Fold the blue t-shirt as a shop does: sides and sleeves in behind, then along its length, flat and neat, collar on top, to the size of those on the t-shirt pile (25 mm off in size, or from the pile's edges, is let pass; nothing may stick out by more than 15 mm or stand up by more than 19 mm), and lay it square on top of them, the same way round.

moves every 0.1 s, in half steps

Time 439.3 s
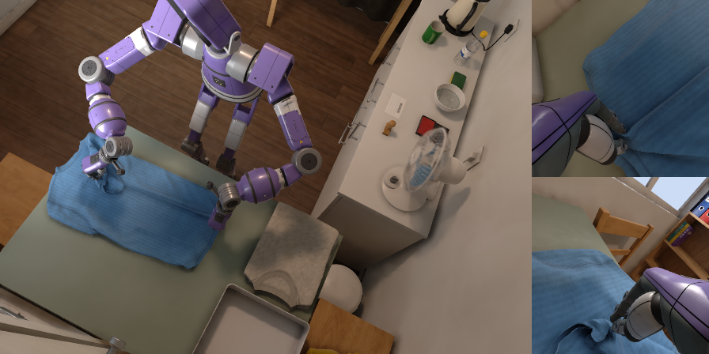C565 R410889412501600499402500482000t514543623i522552626m504551626r488550622e408833487 L525896380517592536540460582000t515452621i522442626m504445625r488451621e594826412

R503500503500500506500t501502499i500498499r500501500
R510500509498502516500t500497500i501503500m500504500r500505500
R515500514495502526500t500494501i501506501m500506500r500506500
R516500517494504530500t500486501i500512501m500509501r500511500
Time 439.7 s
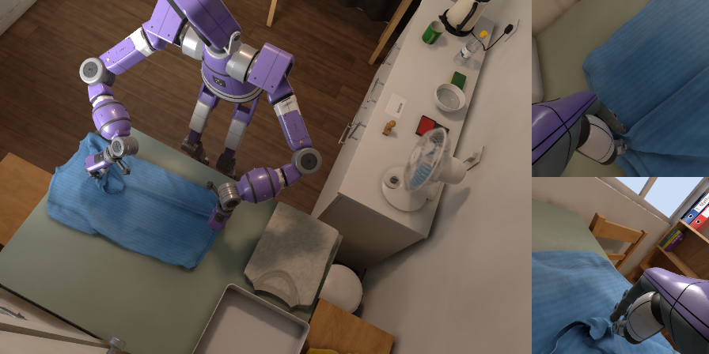C565 R411889413493600498402493483000t514542623i522553626m504552625r488553622e409834487 L525896380517592536540460582000t515452621i522442626m504445625r488451621e594826412

R516500517495504528500t501493501i499506500m500505500r500505500
R517502515497504528500t501491500i499508499m500508500r500508500
R513510512498502524500t501490500i499510499m500511499r500509500
R509524506498502516500t500485500i500515500m500516500r500515500
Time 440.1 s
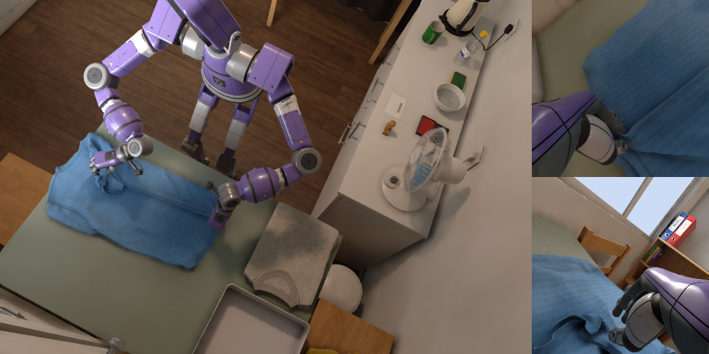C565 R414890416471596495406471485019t515529624i522564625m504563625r488564622e412838485 L525896380517592536540460582000t515452621i522442626m504445625r488451621e594826412

R501536502t500489501i499511500r500510500e512512495
R500542500499500504500r500507500e512512495
R498534499499500504500
R494518498
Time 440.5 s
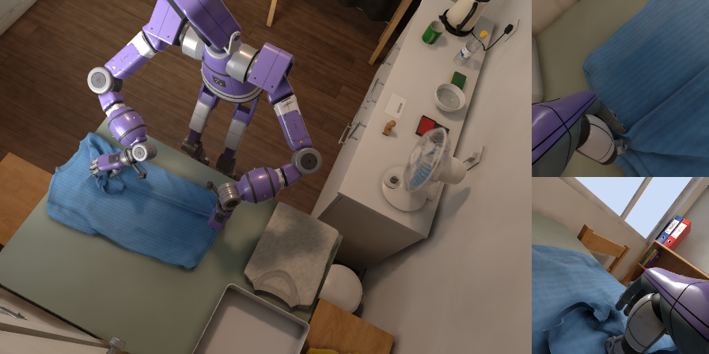C565 R414897416467594494407466486042t514518625i521575625m504575626r487575622e415841484 L525896380517592536540460582000t515452621i522442626m504445625r488451621e594826412

R488504499
R486500498
R486500498t501500499
R486500498
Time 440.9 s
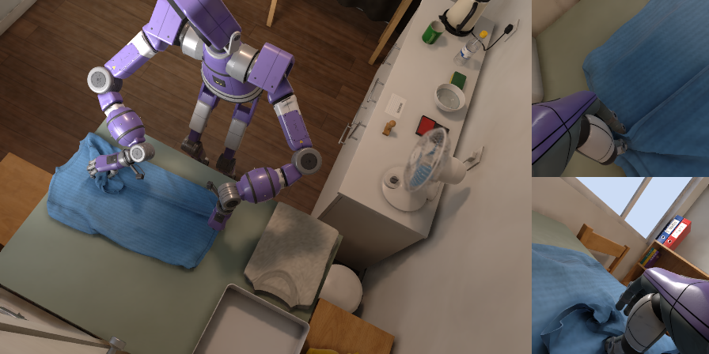C565 R411898416467594494407466486042t515518625i521575625m504575626r487576622e414840485 L525896380517592536540460582000t515452621i522442626m504445625r488451621e594826412

R486500498
R486500496
R486500496
R486500498
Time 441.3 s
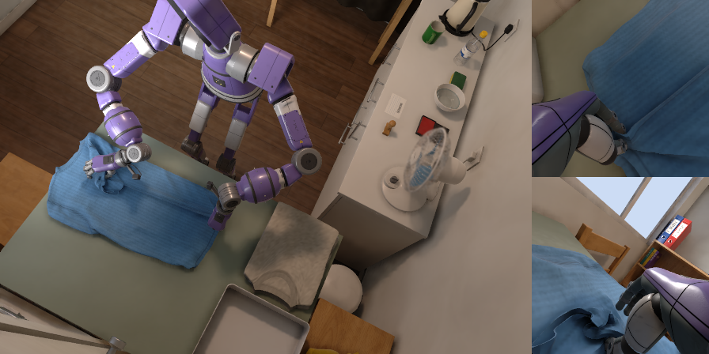C565 R409898415467594494407466486042t515518624i521575625m504575626r487576622e414840485 L525896380517592536540460582000t515452621i522442626m504445625r488451621e594826412

R488500499
hold
Rt500501501
hold
hold
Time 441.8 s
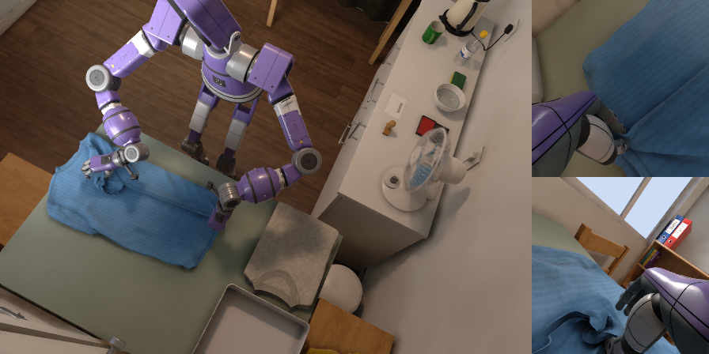C565 R407898415467594494407466486042t515518625i521575625m504575626r487576622e413839486 L525896380517592536540460582000t515452621i522442626m504445625r488451621e594826412

R504500501499500504500t500505500i500495500m500495500r500495500
R508502502500500508500t500506499i500497500m500498500r500494500
R508504500500500508500t501517496i500491498m501495498r500494500
R506504502498500506500t500504500i500496500m500496500
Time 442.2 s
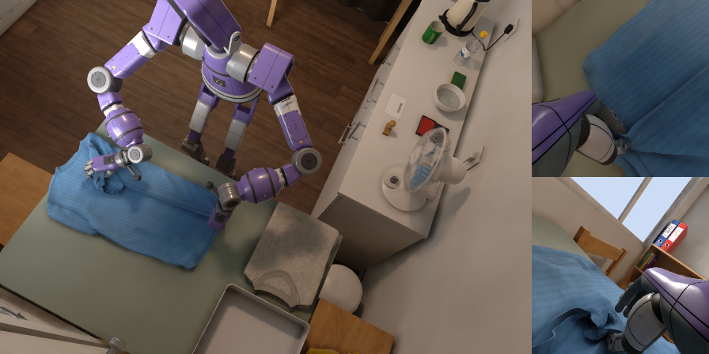C565 R408898415462592494409462487027t515528623i521569625m504571625r487570622e414840485 L525896380517592536540460582000t515452621i522442626m504445625r488451621e594826412

R508502502t500506500i500492500m500491500r500494500
R510504501t499499502i500498501m500497501r500494500
R510504501t500502500i500496500m500495500r500494500
R508504502t500503500i500495500m500495500r500494500
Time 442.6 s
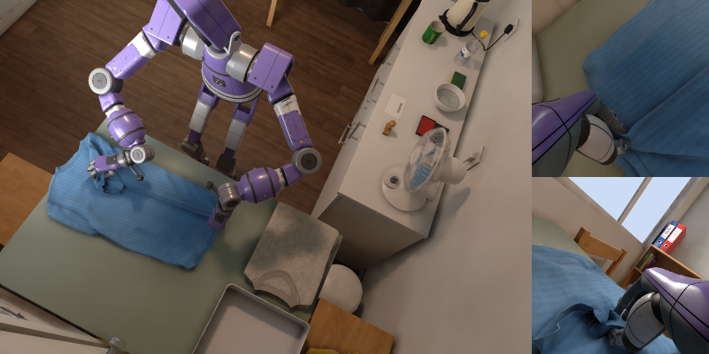C565 R410898416462592493409461487021t515530624i521565625m504566625r487564622e415841484 L525896380517592536540460582000t515452621i522442626m504445625r488451621e594826412

R506502502t500504500r500494500
R502502501i500495500m500495500r500494500
Rt500503500i500495500m500495500r500494500
Rt500504500i500495500m500495500r500494500
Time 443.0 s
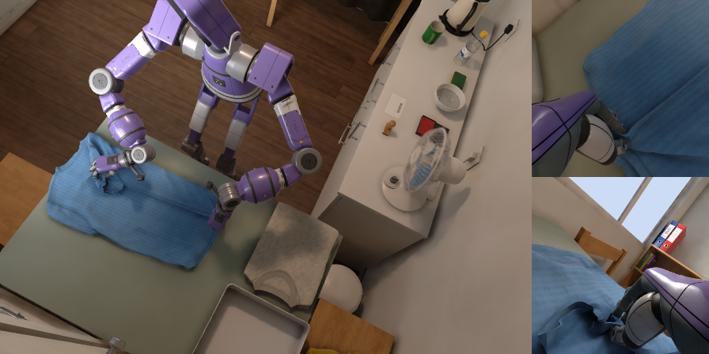C565 R410899416462592493409461487009t515534624i521558626m504558626r487556622e415842484 L525896380517592536540460582000t515452621i522442626m504445625r488451621e594826412

Rt500504500i500495500m500495500r500494500
Rt500504500i500495500m500494500r500494499
Rt500504500i500494500m500494500r500494499
Rt500505500i500494499m500494499
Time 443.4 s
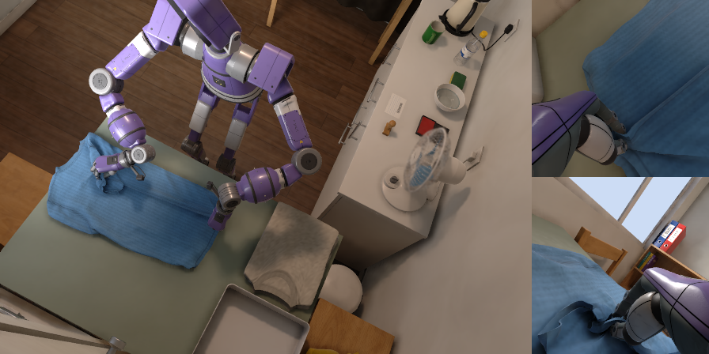C565 R410899416462592493409461487000t515538625i521553626m504552626r487548621e415842484 L525896380517592536540460582000t515452621i522442626m504445625r488451621e594826412

Rt500505500i500493498m500494499r500498500
Rt500506500
Rt501510497i500494498m501497499
R498498499501500498500t502524490i498486494m501493496
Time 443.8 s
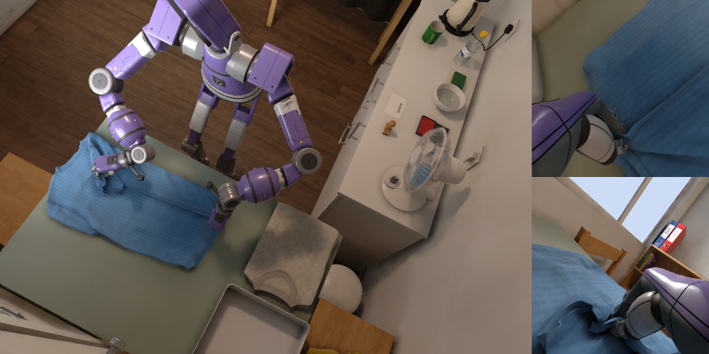C565 R410899416462592493409461487000t515538626i522551626m504550626r487547621e415842484 L525896380517592536540460582000t515452621i522442626m504445625r488451621e594826412

R494492498502500492500t504536482i497479490m501490494
R488484497504500486500t505538480i498477489m501489493
R485476496503498482500i499477489m502489494
R483474495503496482500e474472512
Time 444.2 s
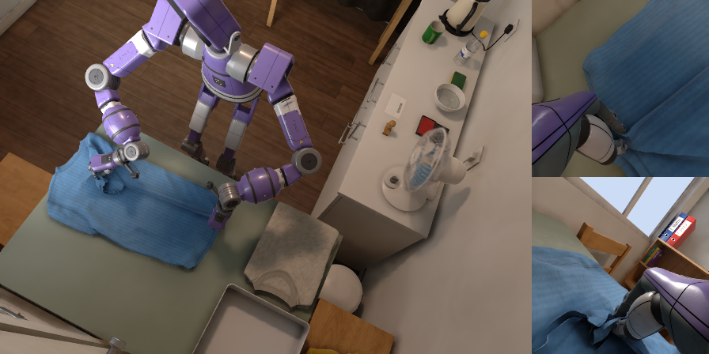C565 R408895415471596495405471485000t514541625i521551626m502548625r487547621e413839486 L525896380517592536540460582000t515452621i522442626m504445625r488451621e594826412

R483474495503496482500
R481474495503496480500
R481474493503496480500
R485478496502498484500
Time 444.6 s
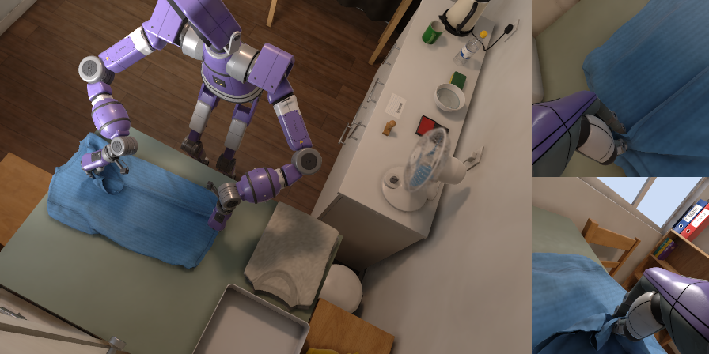C565 R405890414485599497403484482000t514541624i521551626m502548625r487547621e408834489 L525896380517592536540460582000t515452621i522442626m504445625r488451621e594826412

R492488498
hold
hold
hold
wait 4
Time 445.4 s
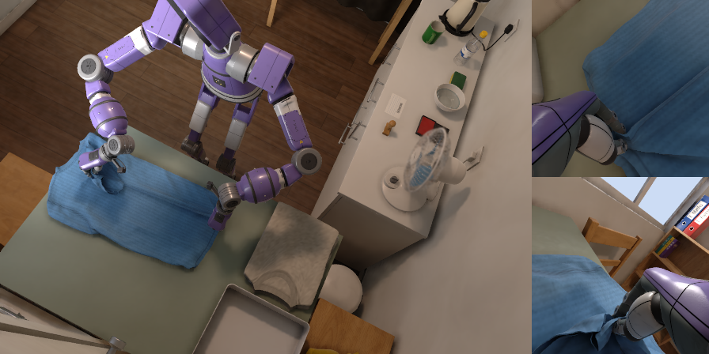C565 R404889414487599497403486482000t514541624i521551626m502548625r487547621e407833489 L525896380517592536540460582000t515452621i522442626m504445625r488451621e594826412

R493502496503504490500
R486506492503508480500
R480506489503510474500
R482506489503508474500
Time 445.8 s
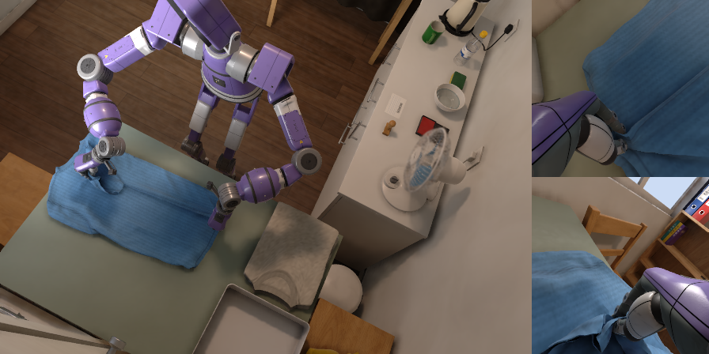C565 R402890413501600499401500487000t514541624i521551626m502548625r487547621e407832489 L525896380517592536540460582000t515452621i522442626m504445625r488451621e594826412

R482504489503508474500
R482506489502510476500
R486510490502508476500
R490514491502506478500
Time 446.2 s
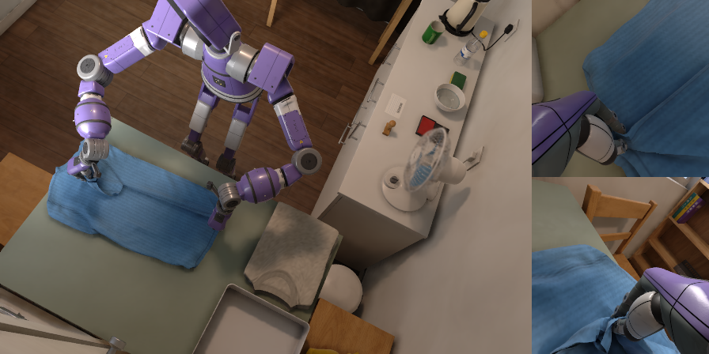C565 R400892410519598501402519493000t514541624i521551626m502548625r487547621e407831487 L525896380517592536540460582000t515452621i522442626m504445625r488451621e594826412

R492514492501504480500
R494516492501504480500
R494516490499504479500
R494516490501506480500
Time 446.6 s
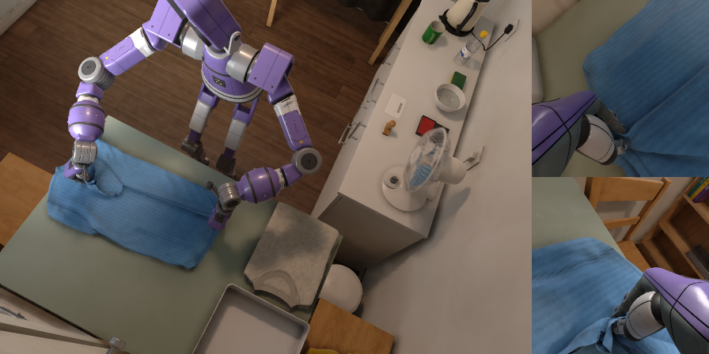C565 R399895408533594500406533496000t514542624i521551626m502548625r487547621e409832485 L525896380517592536540460582000t515452621i522442626m504445625r488451621e594826412

R492514492502506478500
R494512492501504480500
R495508495499502487500
hold
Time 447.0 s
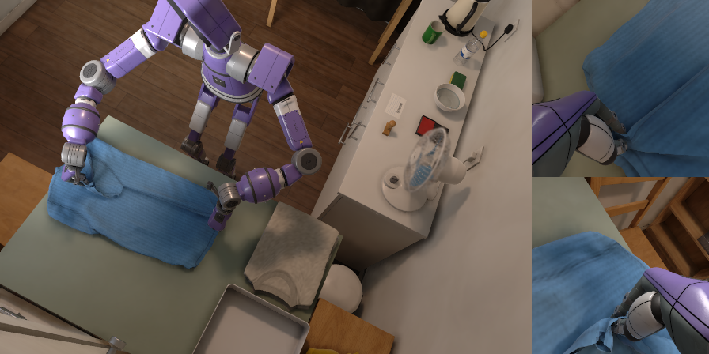C565 R398897407544590500410544499000t514542624i521551626m502548625r487547621e410832482 L525896380517592536540460582000t515452621i522442626m504445625r488451621e594826412

hold
hold
hold
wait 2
R496500499501500513500t505534482i497478489e496494501
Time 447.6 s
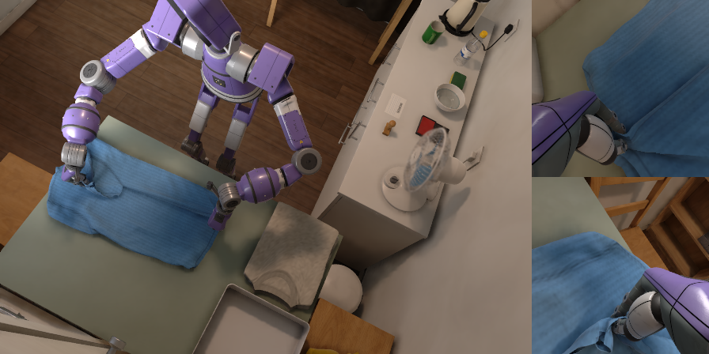C565 R398897407544590500410544499000t514542624i521551626m502548625r487547621e410832482 L525896380517592536540460582000t515452621i522442626m504445625r488451621e594826412

R492498500500500525500t504524489i498484493m503494496r500502500
R492496500500500533500t502505497i499499498m502504499r500508500
R492496500501500535500t501500500i498501499m501504500r500506500
R494498500501498537500t500493500i497508500m500509500r500508500
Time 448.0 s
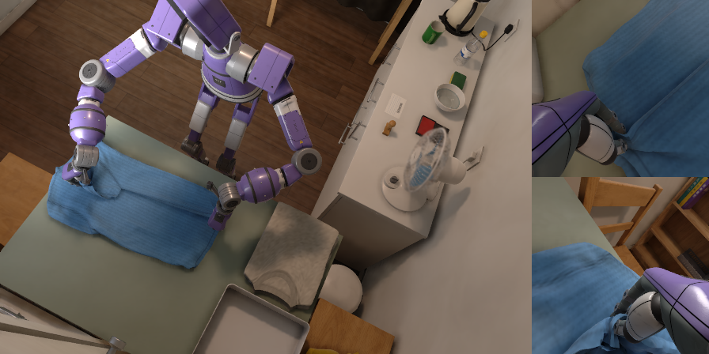C565 R395897407521598500402521499000t515541624i522554626m504553625r487553621e410832482 L525896380517592536540460582000t515452621i522442626m504445625r488451621e594826412

R494498498498496539500t500495501i498504499m500506500r500504500
R496500499498496539500t500490500i498510499m501509500r500508500
R498500499499496537500t500497500i500503500m500502500r500503500
R500502500499498537500t500494500i501506500m500506500r500507500
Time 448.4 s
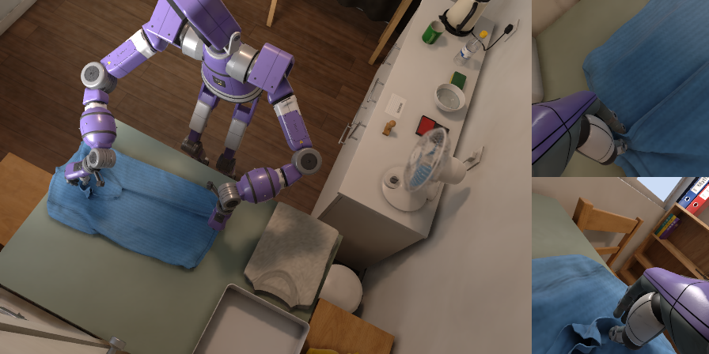C565 R394897407497600499400497496013t515533624i520561625m504561625r487560621e411833482 L525896380517592536540460582000t515452621i522442626m504445625r488451621e594826412

R502502499499500535500t500491500i501509500m500509500r500510500
R504502499498500531500t500486500i500514500m500514500r500513500
R502502501500500525500t500487500i500513500m500513500r500511500
R494502500500500515500r500509500e504498493
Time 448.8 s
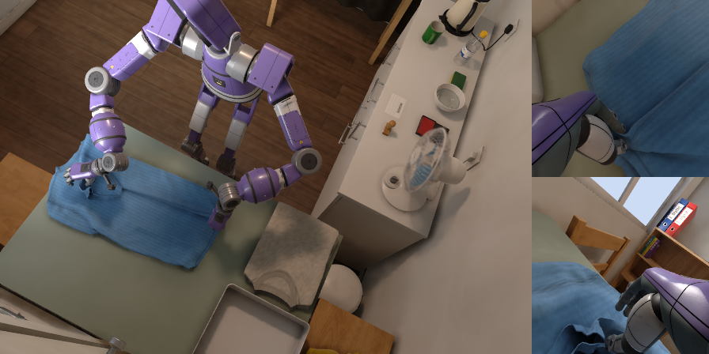C565 R393897407473596498404473496040t515519624i521575625m504575625r487573621e414836480 L525896380517592536540460582000t515452621i522442626m504445625r488451621e594826412

R482502499i500503500
R475500500
R475500500
R475500500
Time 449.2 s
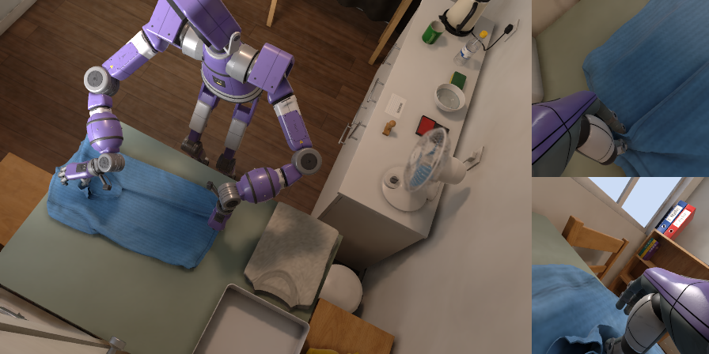C565 R388897407473596498404473496045t515517624i521577625m504577625r487577621e413835480 L525896380517592536540460582000t515452621i522442626m504445625r488451621e594826412

R475500500
R478500498
R478500498
R478500498
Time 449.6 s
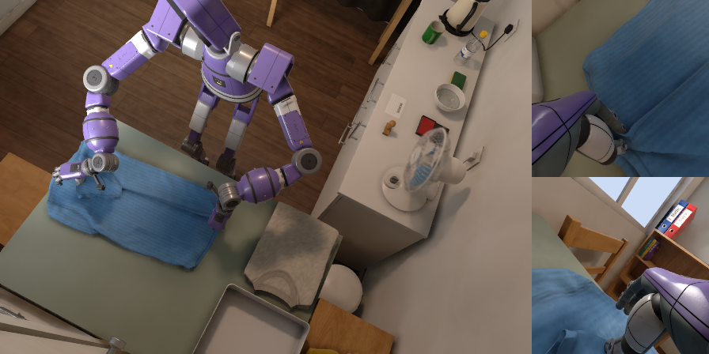C565 R383897406473596498404473496045t515517624i521577625m504577625r487577621e413834480 L525896380517592536540460582000t515452621i522442626m504445625r488451621e594826412

R477498500500498500500
R489478501502488494500
R501456502501478488500
R505442503502472486500
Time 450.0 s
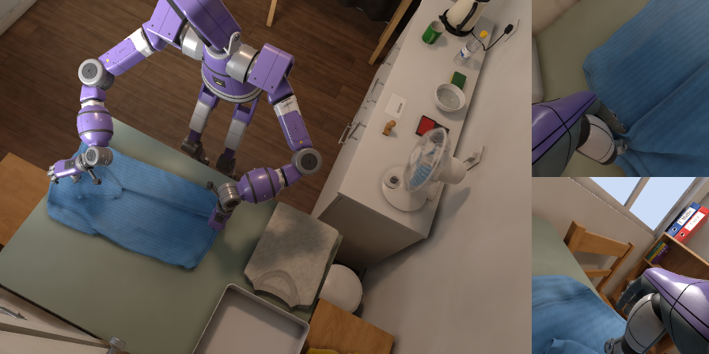C565 R382891407478598497404478486045t515517624i521577625m504577625r487577621e409831484 L525896380517592536540460582000t515452621i522442626m504445625r488451621e594826412

R507446506502470486500e462462542
R511456507503468490500e467464541
R513468507504468493500
R513474507504468493500
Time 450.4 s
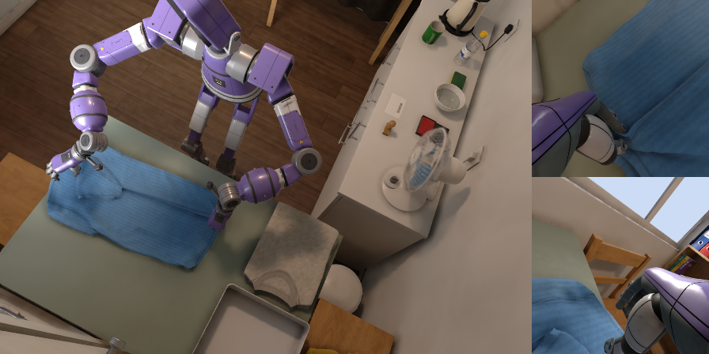C565 R385883408486599495408485463045t515517624i521577625m504577625r487577621e402825492 L525896380517592536540460582000t515452621i522442626m504445625r488451621e594826412

R513472507504466493500
R513474507503466495500
R511474505503468495500
R511474505503468495500
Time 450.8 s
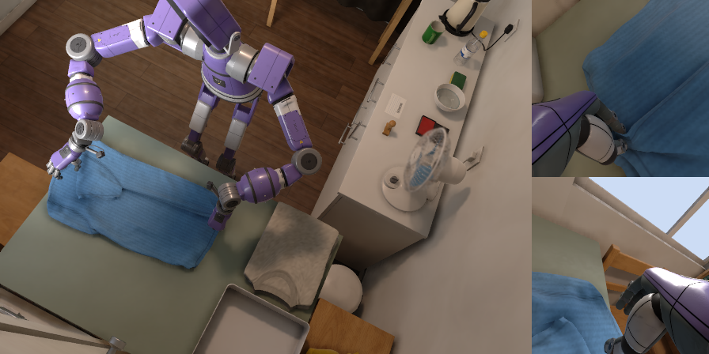C565 R387877409491599495419490442045t515517624i521577625m504577625r487577621e398820500 L525896380517592536540460582000t515452621i522442626m504445625r488451621e594826412

R513474507504466493500
R513474507502466492500
R511474505502468494500
R507484504501480496500
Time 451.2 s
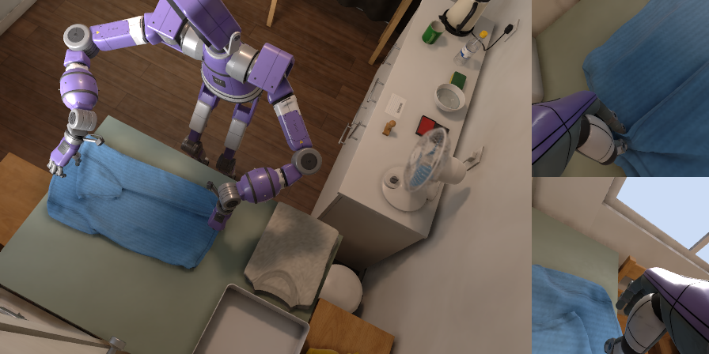C565 R390872411496600495435494425045t515517624i521577625m504577625r487577621e396816506 L525896380517592536540460582000t515452621i522442626m504445625r488451621e594826412

hold
hold
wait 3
R500502500
R500502500502500501500
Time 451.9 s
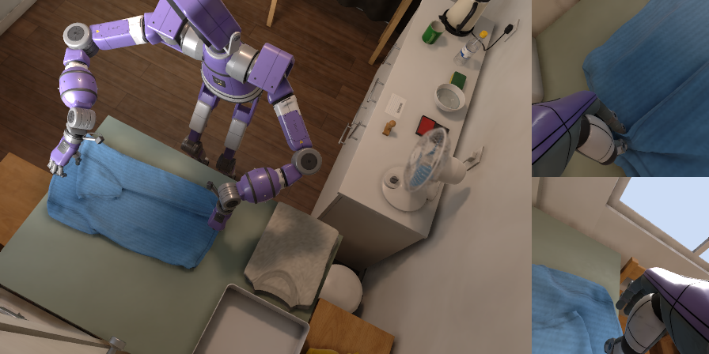C565 R390872411497600495435494424045t515517624i521577625m504577625r487577621e396816507 L525896380517592536540460582000t515452621i522442626m504445625r488451621e594826412

hold
hold
L496500493491500504500
L493500486479500509500t503483492i498518493m500507497r500498500
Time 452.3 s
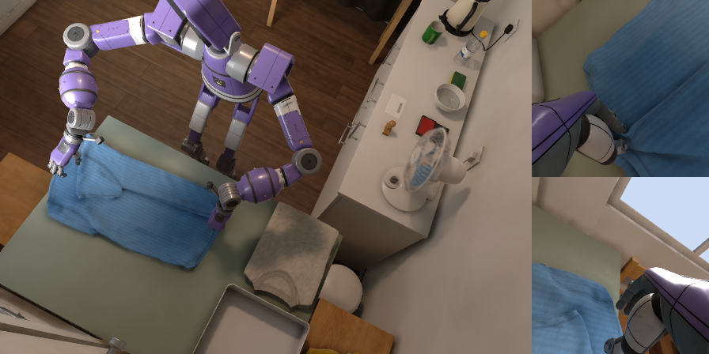C565 R390872411497600496435495424045t515517624i521577625m504577625r487577621e396816506 L524896380516593534540462583000t515452621i522442626m504445625r488451621e595826412

R500500500 L495500486472498513500t501502500i499505497m500498499r500492500
L498500491467498514500t500510503i499502499m500498500
L496500493465500516500t500518503i499495499m500492500r500489500
L494500490466500518500t500514503i499498500m500496500r500496500
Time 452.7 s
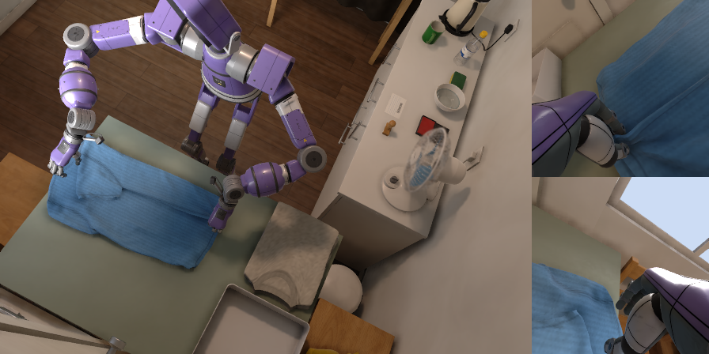C565 R390872411497600496435495424045t515517624i521577625m504577625r487577621e396816506 L523897376507599512542486590004t515461624i521442625m504442625r488442621e600827416

L494502490467500516500t500512501i499493500m500493500r500493500
L496504491469500515500t500502500i500498500m500499500r500498500
L496506491472500513500t500505500i500493500m500494500r500492500
L495504488474500514500t500509500i500490500m500490500r500489500
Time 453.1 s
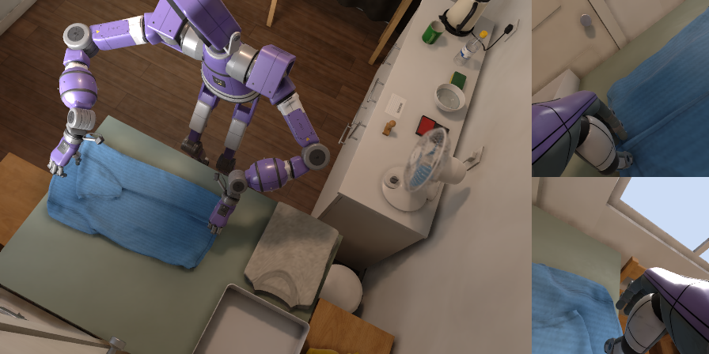C565 R390872411497600496435495424045t515517624i521577625m504577625r487577621e396816506 L522897373496599490542511590019t515471624i521436625m504436625r488436621e604830421

L493504486477500510500t500513500i500487500m500487500r500486500
L493502486481500508500t500510500
L490500481488502505500
L488500476r500499500
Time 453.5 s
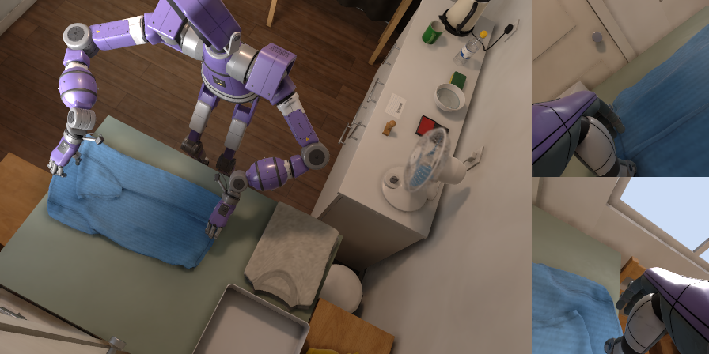C565 R390872411497600496435495424045t515517624i521577625m504577625r487577621e396816506 L520897370489597477542525587044t515483625i521424625m504424625r488423621e604833423

L486500474
L487500472e481498485
L489500472
R501500498t500499500i500501500m500501500r500501500 L486496474t500501500i500499500m500499500r500499500
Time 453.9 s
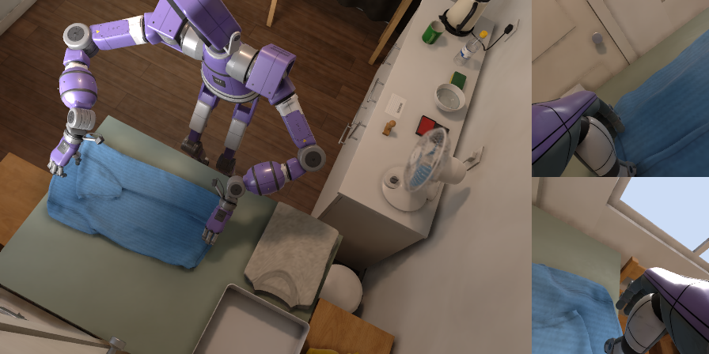C565 R390872411497600496435495424045t515517624i521577625m504577625r487577621e396816506 L517897364489597477542526587045t515484625i521423625m504423625r488423621e601833420

R498502483500496500500 L486482474502500499500
R496500466500492500500t500498500i500502500m500502500r500502500 L488464468505498497500i500498500m500498500r500498500
R496500458500490500500m500501500e505496464 L488456468507500496500t500501500i500499500r500499500
R497498456500488500500t500498500m500501500 L485454469507500496500t500502500i500498500m500498500r500498500
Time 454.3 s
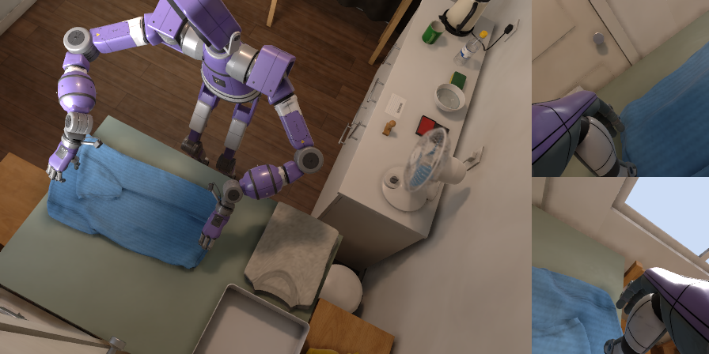C565 R390872405497600496439495421048t515516624i521578625m504578625r487579621e397816501 L514891358491598480542522588048t515484625i521422625m504422625r488421621e597830416

R496498458500488500500m500501500 L487454470507500498500i500499500r500499500
R499500456498488499500 L486456467507500498500t500501500
R497504448498488499500 L486464451509500496500
R493506438500488500500 L484476436510500494500
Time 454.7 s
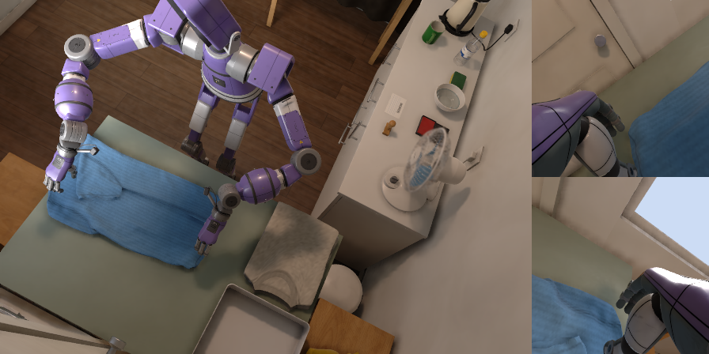C565 R389872395498600495446495416049t515514624i521579625m504579625r487579621e399816493 L512883350493599486543516589050t515486625i521421625m504420625r488420621e593826412

R493508432499488502500 L482480427509500496500e446478468
R493506432499488502500 L482480427509500496500
R494508434500488500500 L484478428509500496500
R495508439498488499500 L485482432510500494500
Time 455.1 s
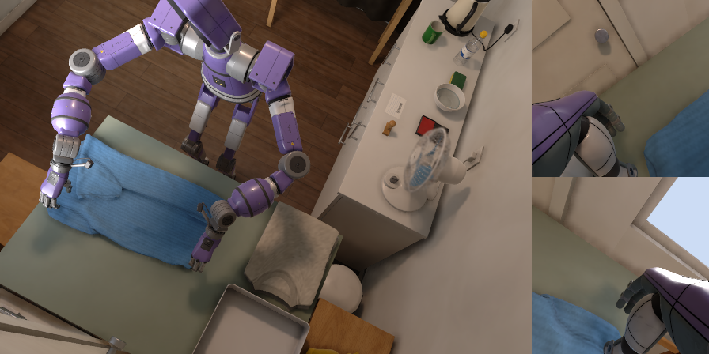C565 R388874381498600496454495411049t515514624i521579625m504579625r487579621e406817480 L508879336497600493543508590050t515486625i521421625m504420625r488420621e581822405

R496504460 L489488456
R497500487 L496496484
R500498500
hold
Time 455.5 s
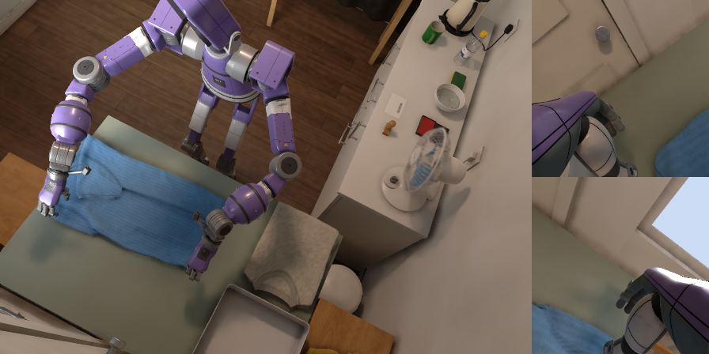C565 R387874376498600495457494410049t515514624i521579625m504579625r487579621e409818474 L507877330498600496543505590050t515486625i521421625m504420625r488420621e575821403

R500504500 L502504501
R500520500502500501500e502532501 L501520502e501536504
R501540502e504574501 L501540502502500499500e498578508
R501556502502500499500e506600502 L501556504e493604511
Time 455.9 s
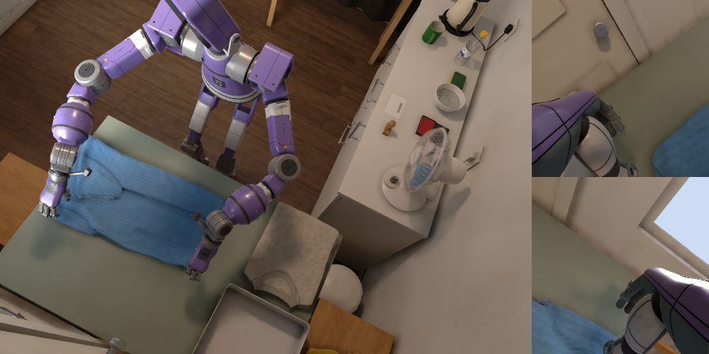C565 R388879376498600496457495410049t515514624i521579625m504579625r487579621e410825474 L507882330499600496543504590050t515486625i521421625m504420625r488420621e574828404

R498550499e508600500 L500550500e491602510
R499540498e511588499 L499540498e491592510
R500532500499500502500e511584499 L499532498498500501500e487586509
R499510498e511564497 L499512498e487568509
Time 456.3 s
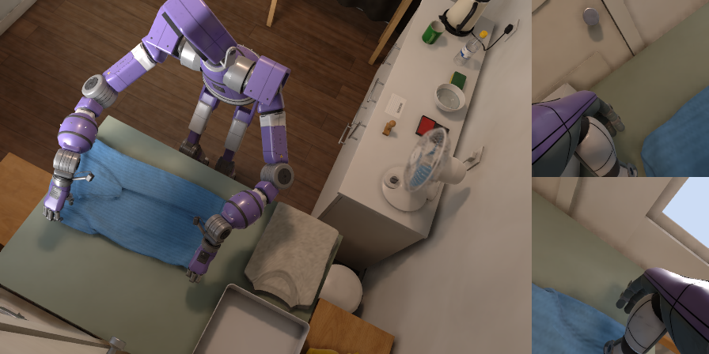C565 R388888376499600496457496410049t515514624i521579625m504579625r487579621e411844474 L507891330498600496543504590050t515486625i521421625m504420625r488420621e572849406

R499498498498500501500e512536495 L501498498e488538507
Le491514504
hold
hold
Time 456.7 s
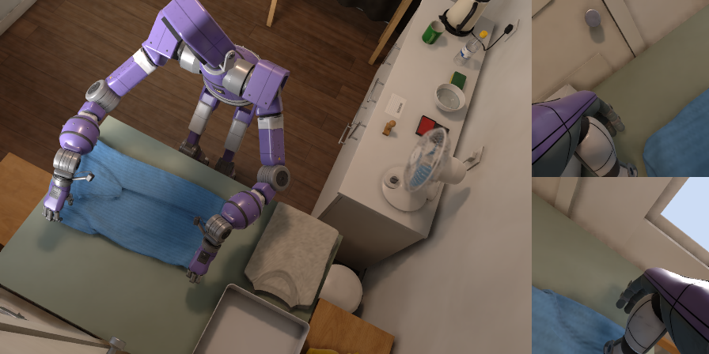C565 R387888376498600495457494410049t515514624i521579625m504579625r487579621e413849474 L507890330498600496543505590050t515486625i521421625m504420625r488420621e571854407

hold
R481506493502500499500t500501500r500497500 L476506506504500499500t500499500r500503500
R460510486504500499500t501508499i500496500m500498500r500495500 L452508510507500496500t501491499i500504500m500502500r500506500
R452512479505500497500t500503500i500498500r500498500 L439510511510500494500t500497500i500502500r500502500
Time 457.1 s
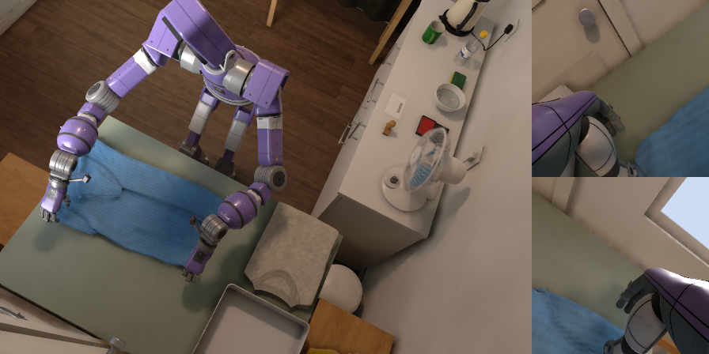C565 R384889375498600496457496410047t515516624i521578625m504579625r487577621e414847470 L502891331499600498543502590048t515484624i521421625m504421625r488423621e566853406

R457516481505500497500t500505500i500495500m500495500r500496500 L446510511509500496500t500495500i500505500m500505500r500504500
R474526489i500496500m500495500 L467522508507500498500i500504500m500505500
R490540497m500495500 L489534503t499500500i500501500m500502500r500503500
R500550500t501512498i500494499m500497499 L500544500t501486497i500508499m500504499
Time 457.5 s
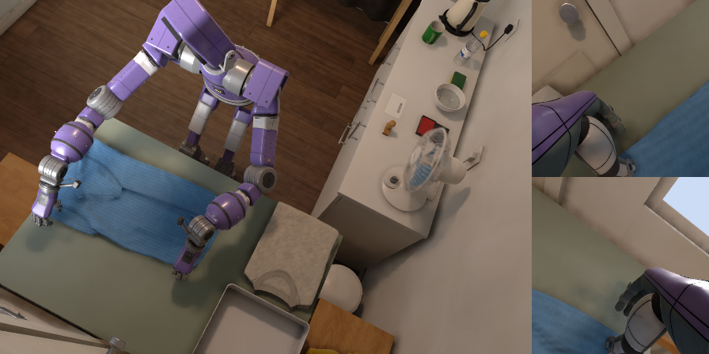C565 R378894372500600499457499410037t515521624i521573625m504573625r487573621e418842463 L495896333501600503543497590039t515480624i521426625m504426625r488427621e558853405

R500546500t500501500i500499500m500499500 L500542500t500499500i500501500m500502500
R500530500t501508499i500496500m500498500r500497500 L500526500t501491498i500506499m500503499r500505500
Rt500495501i500502501m500500501r500500501 Lt499506501i500498500m500500501r500500501
Rt500495501 Lt500506501r500499500
